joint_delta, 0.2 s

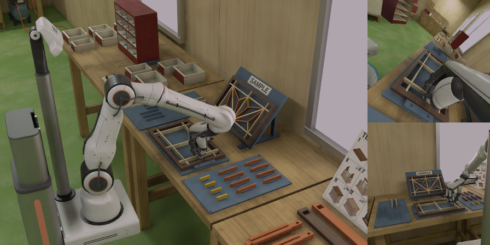R joints 8 13 107 14 92 -148, 513 80 30, 0 8 -100, -12 99 8, 0, tips 21 55 176, 34 76 178, 9 76 178, -14 61 80, -31 59 72. Torso joints 329. Base. Camera -160 -1535 1233, 30 80 -51, 93 -36 -2

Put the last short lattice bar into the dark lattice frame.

R500500498499501501500t501500500i500499500m500499500r500500500l501500500
